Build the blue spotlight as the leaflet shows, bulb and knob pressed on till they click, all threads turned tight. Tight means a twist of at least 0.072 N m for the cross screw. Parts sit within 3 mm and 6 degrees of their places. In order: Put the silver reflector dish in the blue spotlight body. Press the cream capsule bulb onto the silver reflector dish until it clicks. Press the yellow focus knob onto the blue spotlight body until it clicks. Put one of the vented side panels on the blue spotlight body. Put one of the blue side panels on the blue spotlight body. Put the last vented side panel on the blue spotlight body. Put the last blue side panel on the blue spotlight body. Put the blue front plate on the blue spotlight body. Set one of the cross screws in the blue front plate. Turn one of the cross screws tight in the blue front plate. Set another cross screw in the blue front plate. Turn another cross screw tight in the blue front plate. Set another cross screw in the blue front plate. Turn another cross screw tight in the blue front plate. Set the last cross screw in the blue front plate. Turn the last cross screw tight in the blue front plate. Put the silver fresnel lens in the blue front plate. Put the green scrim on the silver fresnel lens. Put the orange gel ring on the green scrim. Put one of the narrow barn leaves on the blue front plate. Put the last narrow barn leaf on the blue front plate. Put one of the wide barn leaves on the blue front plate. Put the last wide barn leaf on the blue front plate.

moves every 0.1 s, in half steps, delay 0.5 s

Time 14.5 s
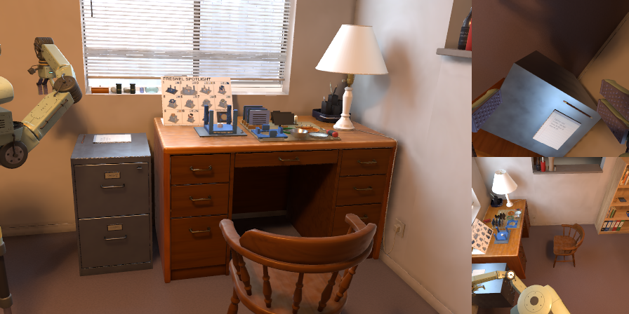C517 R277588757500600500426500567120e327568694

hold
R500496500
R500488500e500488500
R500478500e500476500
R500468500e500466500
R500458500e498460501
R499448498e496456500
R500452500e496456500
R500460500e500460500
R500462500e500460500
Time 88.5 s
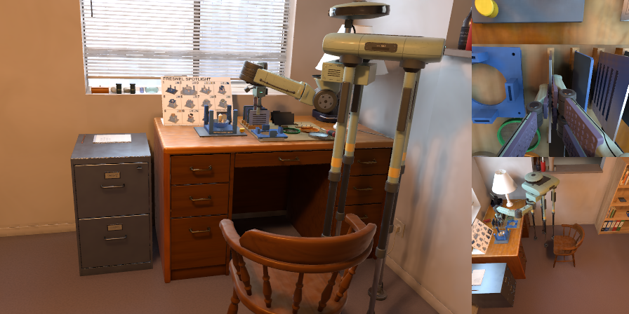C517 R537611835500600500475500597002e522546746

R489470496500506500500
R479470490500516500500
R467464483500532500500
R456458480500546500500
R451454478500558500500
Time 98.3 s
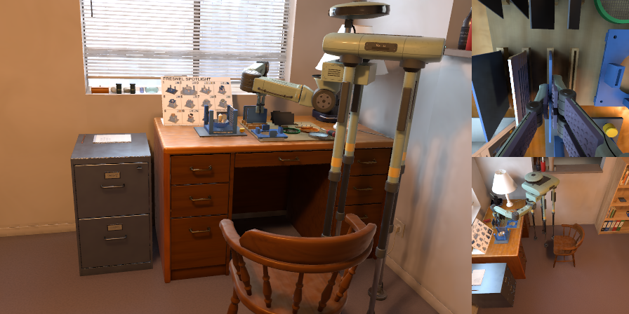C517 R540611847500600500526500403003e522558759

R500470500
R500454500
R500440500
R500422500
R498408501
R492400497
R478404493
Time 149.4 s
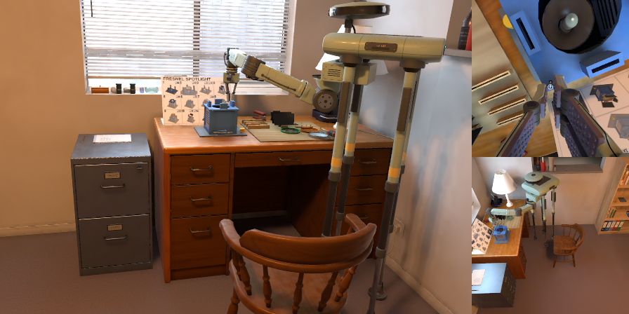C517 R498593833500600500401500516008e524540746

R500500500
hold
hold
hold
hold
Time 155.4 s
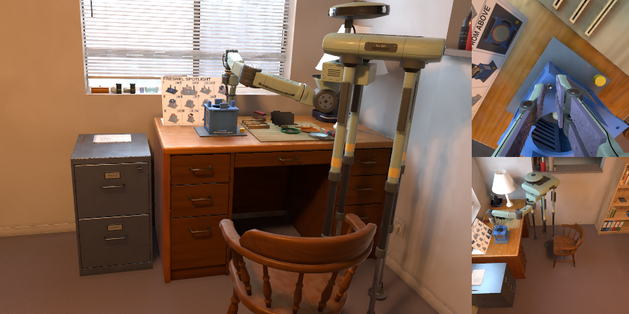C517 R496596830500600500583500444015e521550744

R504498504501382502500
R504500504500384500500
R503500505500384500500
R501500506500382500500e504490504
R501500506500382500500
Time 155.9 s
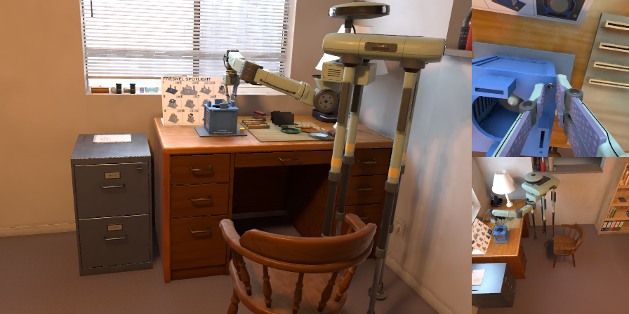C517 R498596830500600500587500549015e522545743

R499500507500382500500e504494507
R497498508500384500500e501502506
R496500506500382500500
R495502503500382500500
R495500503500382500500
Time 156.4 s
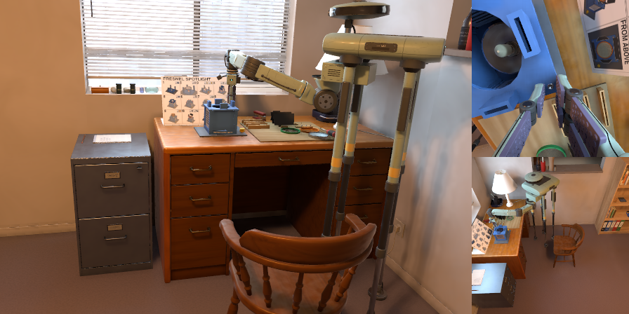C517 R499596831500600500495500600015e523541744

R495500503500400500500
R496500502500448500500
R498502501500484500485
R500500500
hold
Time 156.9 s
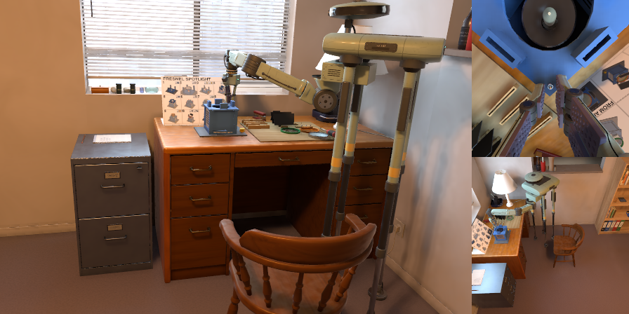C517 R498596832500600500408500540015e524539746

hold
hold
hold
R502500499500518500500
R504500498500564500500
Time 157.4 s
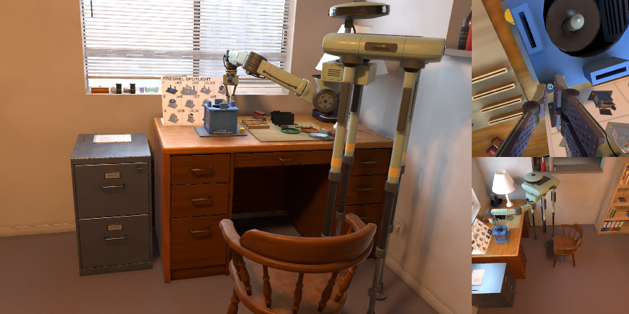C517 R497596833500600500400500507009e525536747

R505500497500602500500
R504500496500614500500
R504500496500618500500
R504500494500618500500
R501500493500616500500
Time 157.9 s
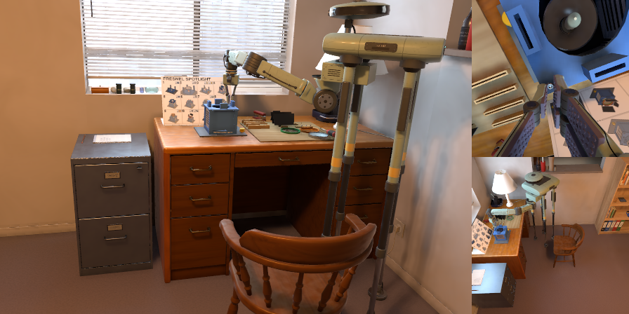C517 R498596833500600500402500519008e525537747

R499500494500620500500
R499500494500616500500
R497500495500616500500
R496500496500616500500
R494500496500616500500
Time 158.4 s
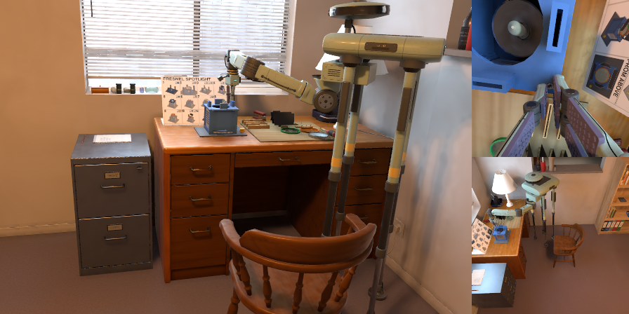C517 R499596831500600500471500596008e523541745

R494500496500616500500
R493500499500618500500
R494500501500620500500
R492500502500618500500
R493500504500616500500
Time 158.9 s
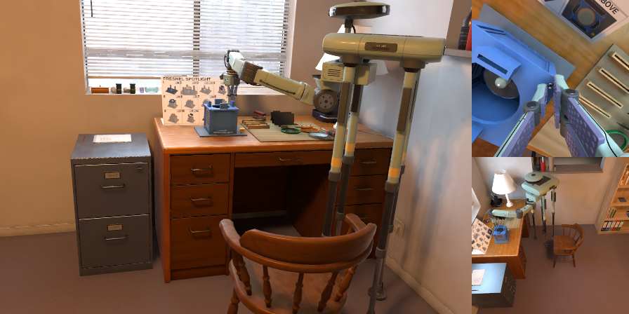C517 R498596830500600500573500568008e521546743

R494500505500616500500
R496500506500618500500
R496500506502620499500
R499500507502618499500
R499500507500616500500
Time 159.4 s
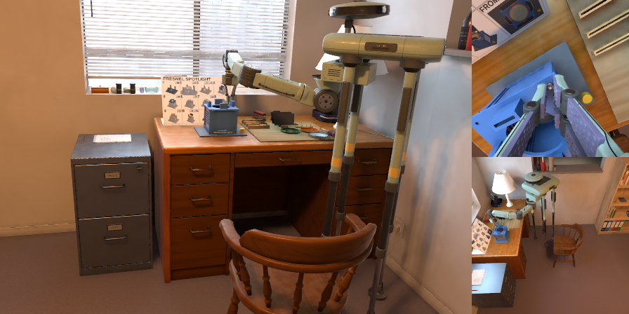C517 R497596829500600500594499465008e520550744

R502500508500616500500
R504500507500618500500
R505500506502618499500e502494499
R504500504502616499500e502492499
R505502502500598500500
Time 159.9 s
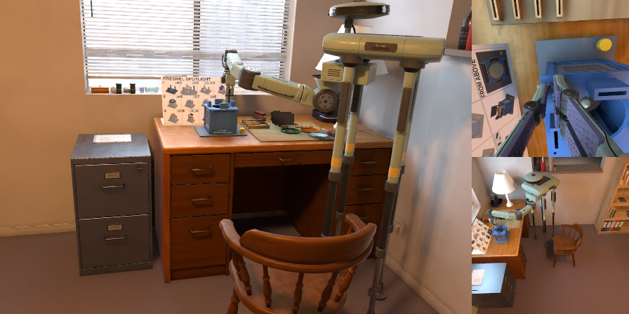C517 R495596831500600500510500400008e520553746

R503500501500556500500
hold
hold
R500500500500500500510
R500500500500500500508
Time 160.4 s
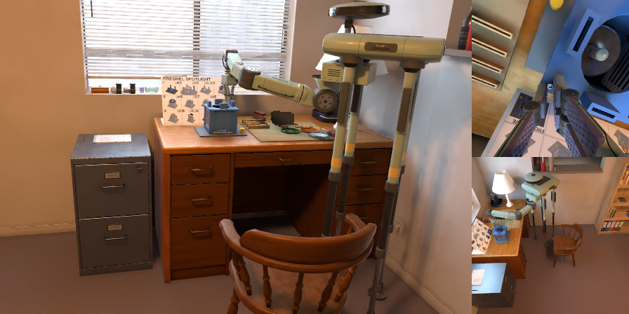C517 R496596832500600500416500445008e520553747

hold
R500502500
R500502500500496500500
R499500498500460500500
R496500497500412500500
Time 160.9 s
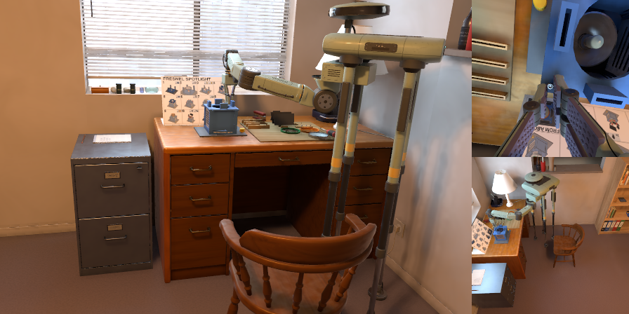C517 R496596833500600500409500459010e520553747

R496500496500390500500
R495500494500382500500
R497500495500384500500
R499500494500380500500
R501500493500384500500
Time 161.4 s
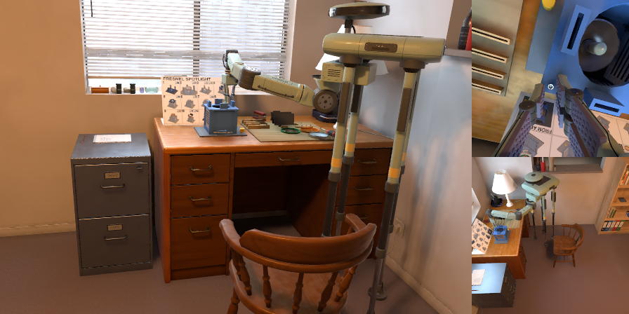C517 R496596832500600500420500440016e520553747

R501500493500382500500
R504500494500382500500
R504500496500382500500
R505500497500382500500
R505500497500382500500
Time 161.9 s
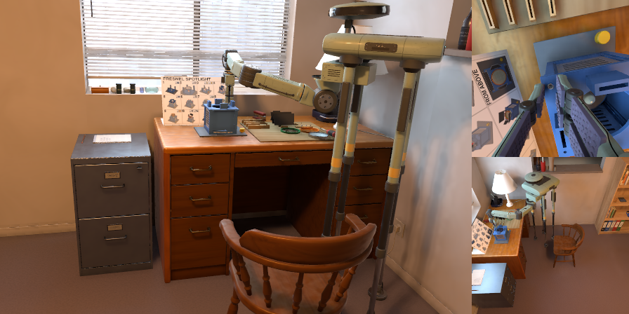C517 R496596831500600500518500402016e521550746

R506500499500380500500
R506500499500384500500
R508500503500382500500
R506500504500384500500
R504500504500384500500
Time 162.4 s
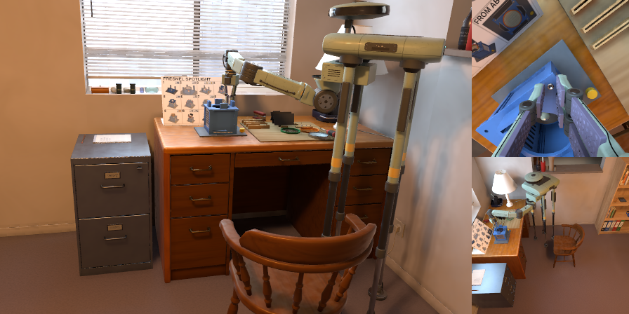C517 R497596829500600500596500473016e521546744

R503500505500384500500e502494504
R501500506500382500500e500502504
R501500506500382500500
R501500506500382500500e501500506
R499500507500384500500e498506505
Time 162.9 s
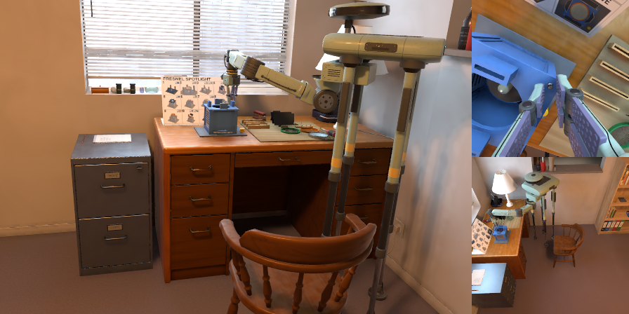C517 R498596830500600500575500567016e523541743

R496502506500380500500
R494500505500380500500
R493500504500384500500
R494502501500386500500
R496502502500422500500
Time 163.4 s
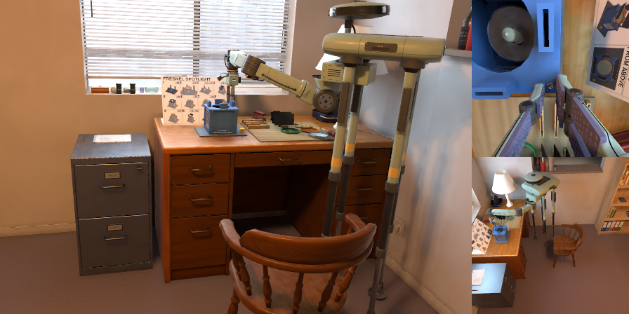C517 R499596832500600500464500593016e524540745

R498502501500470500484
R500502500
hold
hold
hold
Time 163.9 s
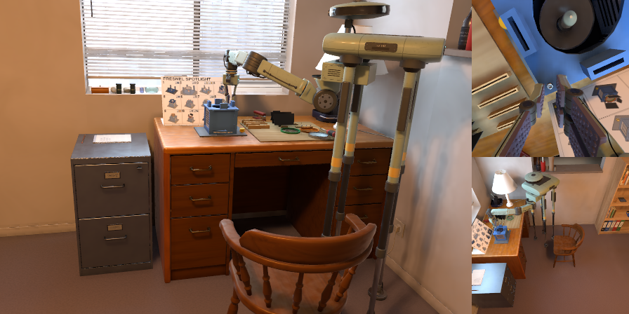C517 R497596833500600500401500512016e526536747

hold
R500500500500504500500
R502500499500540500500
R504500498500588500500
R505500497500610500500
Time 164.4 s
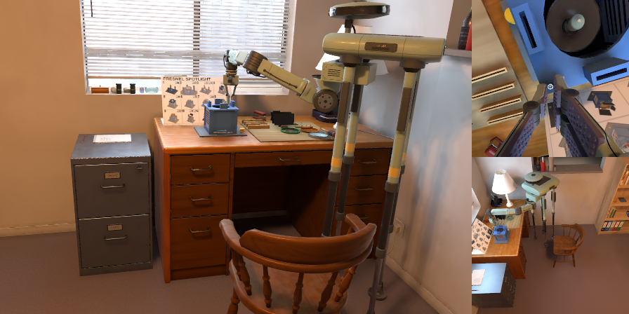C517 R497596833500600500400500506008e526535747

R504500496500616500500
R504500496500618500500
R502500495500620500500
R501502493500618500500
R499502494500616500500
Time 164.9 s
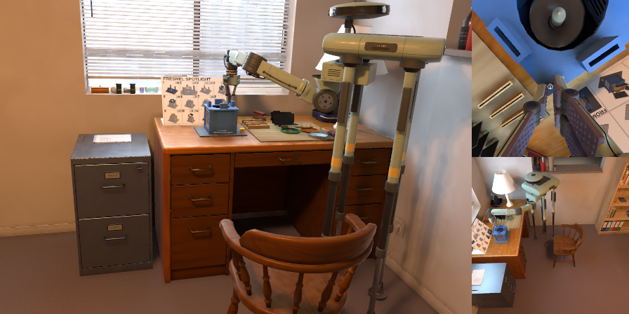C517 R498596833500600500407500537008e525537746

R497502495500618500500
R497502495500618500500
R496502496500620500500
R494502496500618500500
R495502498500618500500
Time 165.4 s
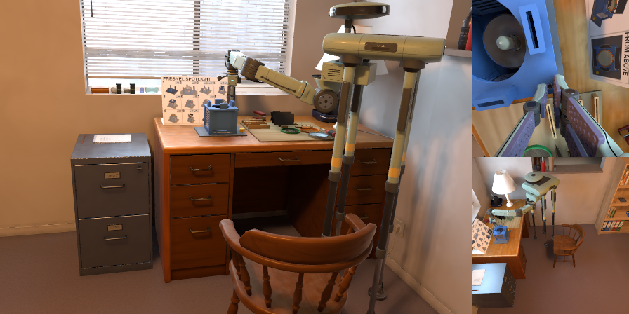C517 R499596831500600500503500600008e523542744

R493502499500618500500
R494502501500616500500
R495502503500616500500
R493502504500618500500
R494502505500620500500
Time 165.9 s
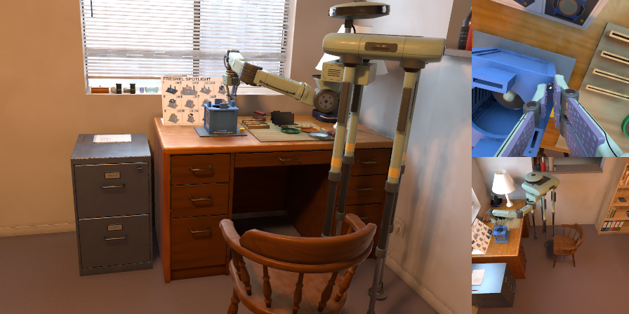C517 R498596829500600500591500541008e521547743

R496502506500618500500
R497502508500618500500
R499502507500620500500
R501502506500620500500
R502502508500620500500
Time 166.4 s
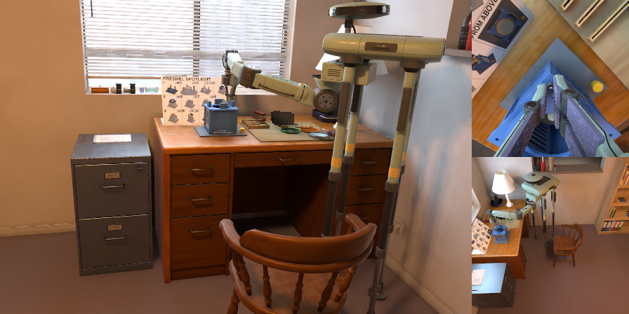C517 R496596830500600500578500437008e520551744

R504502507500616500500
R505502506500618500500
R504502504500614500500
R504502503500580500500
R503502501500530500500
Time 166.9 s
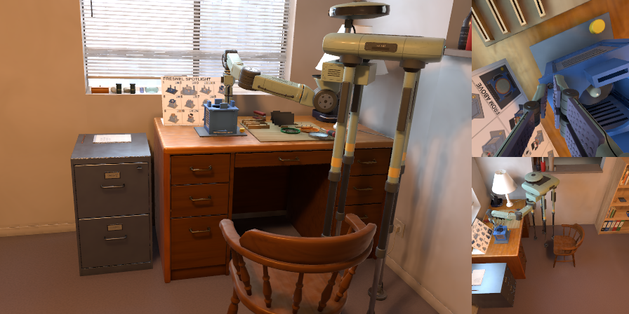C517 R496596831500600500478500403008e520553746

hold
hold
R500502500500500500510
R500502500500500500508
hold
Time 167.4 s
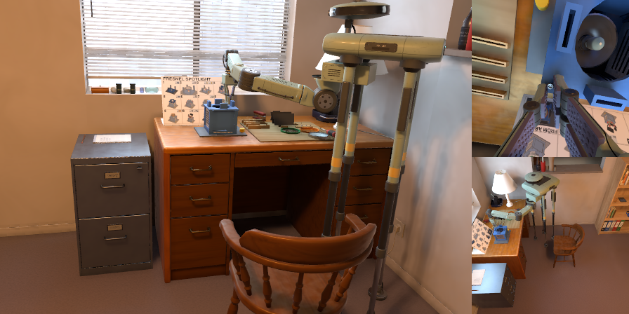C517 R496596833500600500410500457008e520555748

hold
R499504498500480500500
R496502497500436500500e499504498
R494502496500398500500e502490495
R496502496500384500500e505470493
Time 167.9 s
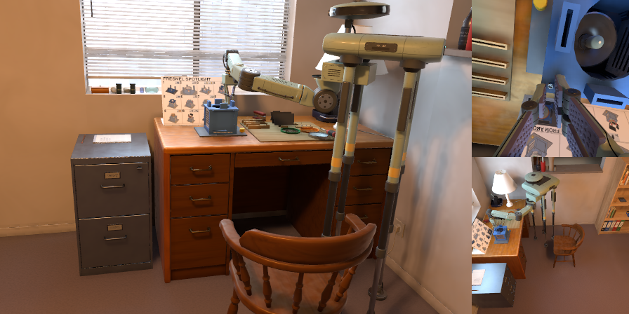C517 R496596832500600500409500458014e520555747

R496502496500380500500
R497502495500384500500
R498502492500382500500
R501502493500382500500
R504502496500384500500
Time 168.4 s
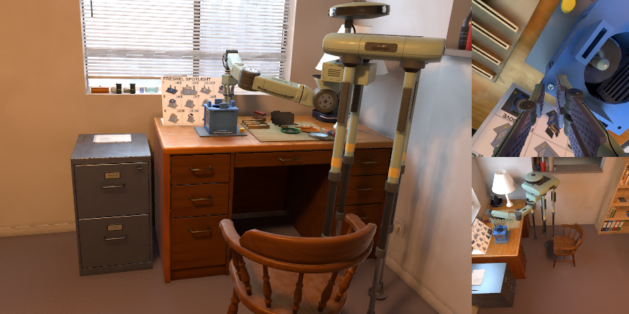C517 R496596832500600500444500417016e520554747

R504502496500382500500
R504502496500382500500
R504502496500384500500
R505502497500382500500e502492495
R506502499500380500500
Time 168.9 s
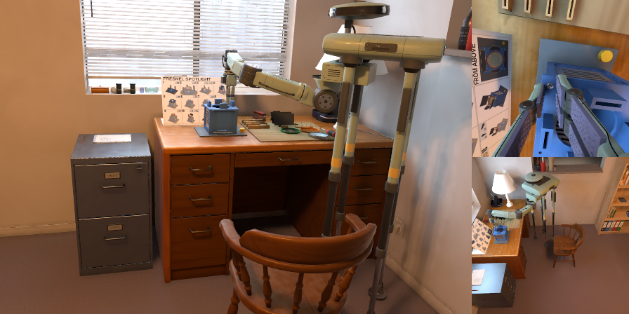C517 R496596830500600500549500413016e521549745

R505502502500382500500
R506502504500382500500
R504502504500384500500
R503502505500384500500
R501502506500384500500
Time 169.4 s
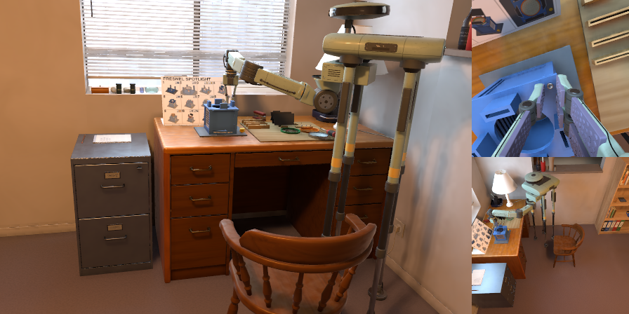C517 R497596829500600500600500505016e522545743

R501502506500384500500e503492505
R502502508500382500500e500502504
R499502507500384500500e496512506
R496502506500384500500
R496502506500382500500
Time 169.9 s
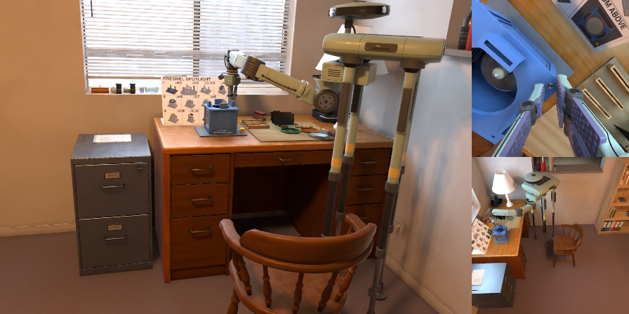C517 R499596830500600500540500592016e523541743

R496502504500384500500e500502504
R495504503500380500500
R495504503500400500500e501500502
R496504500500446500500
R498504501500486500492
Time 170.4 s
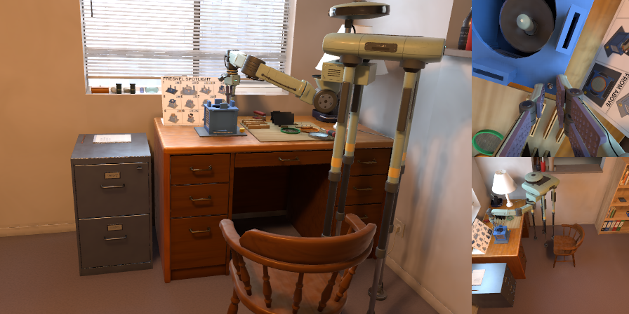C517 R499596832500600500436500577016e524540745

R498504501500498500492
R501504502500500500492
R500504500500502500489
hold
hold
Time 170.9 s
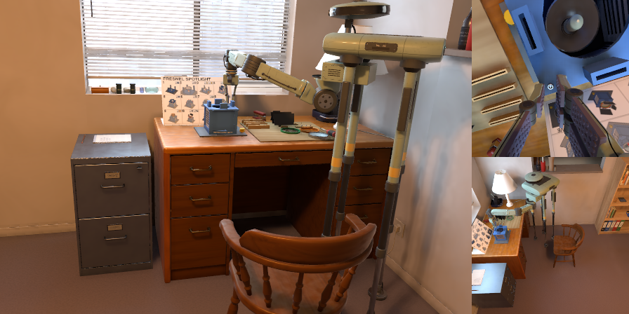C517 R497596832500600500400500507016e524539746

R501502502500518500500
R504502500500564500500
R506502499502604499500
R505502497502618499500
R504502496500618500500
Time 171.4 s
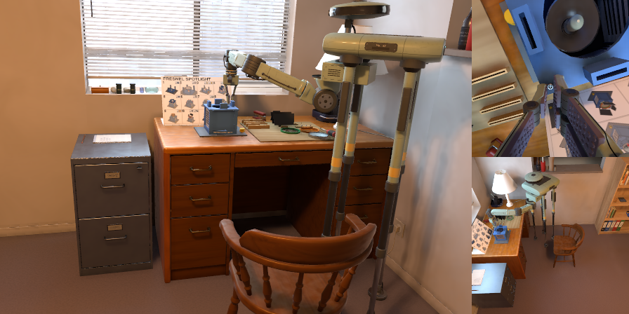C517 R497596833500600500400500507008e524539747

R504502496500618500500
R502502495500620500500
R502502495500618500500
R499502494500620500500
R497502495500620500500
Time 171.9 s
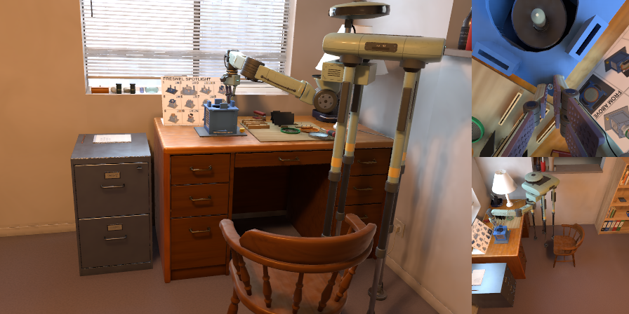C517 R498596832500600500432500574008e523542745

R497502495499618498500
R496502496499618498500
R494502496500618500500
R495502498500620500500
R493502499500620500500
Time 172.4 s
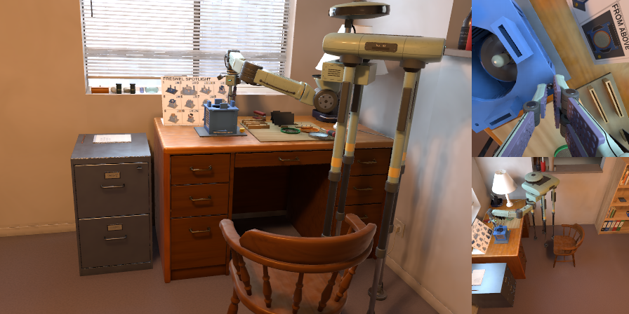C517 R499596830500600500537500593008e521546744

R494502501500620500500
R495502503500618500500
R495502503500620500500
R496502504500618500500
R496502506500618500500
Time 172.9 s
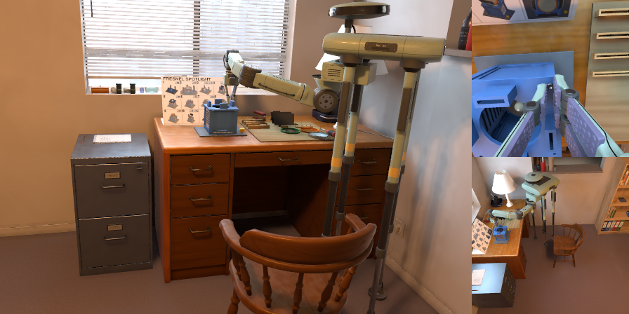C517 R497596829500600500600500509008e520550743

R496502506500620500500
R499502507500618500500
R499502507500620500500e503494505
R501502506500618500500
R504502507500618500500
